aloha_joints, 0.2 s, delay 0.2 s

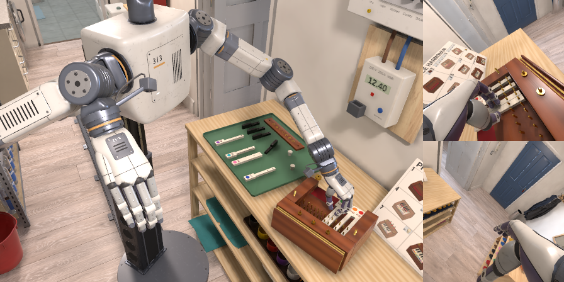R joints 116 95 -83 132 -101 94 -127, 390 -410 577, 0 0 -100, 94 -34 0, 96, tips 15 -12 123, 21 106 124, 4 106 125, -13 107 122, -28 104 102. L joints 52 34 -83 63 41 -28 42, 658 217 114, 4 -5 -100, -98 19 -5, 12, tips 14 -31 124, 25 -57 126, 6 -58 125, -10 -43 56, -22 -42 51. Torso joints 912. Base. Camera 741 -711 1056, -43 66 -61, 84 55 0
[0.912, 0.591, -1.455, 1.101, 0.715, -0.484, 0.738, 0.12, 0.014, -0.031, 0.124, 0.025, -0.057, 0.126, 0.006, -0.058, 0.125, -0.010, -0.043, 0.056, -0.022, -0.042, 0.051, 2.020, 1.657, -1.454, 2.302, -1.758, 1.649, -2.216, 1.00, 0.015, -0.012, 0.123, 0.021, 0.106, 0.124, 0.004, 0.106, 0.125, -0.013, 0.107, 0.122, -0.028, 0.104, 0.102, 0.912, 0.000, 0.000, 0.000]

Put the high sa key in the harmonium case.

[0.919, 0.604, -1.454, 1.125, 0.720, -0.495, 0.735, 0.13, 0.015, -0.033, 0.124, 0.024, -0.060, 0.126, 0.006, -0.060, 0.125, -0.010, -0.041, 0.062, -0.022, -0.040, 0.054, 2.020, 1.658, -1.454, 2.303, -1.757, 1.649, -2.216, 1.00, 0.015, -0.012, 0.123, 0.021, 0.106, 0.124, 0.004, 0.106, 0.125, -0.013, 0.107, 0.122, -0.028, 0.104, 0.102, 0.912, 0.000, 0.000, 0.000]
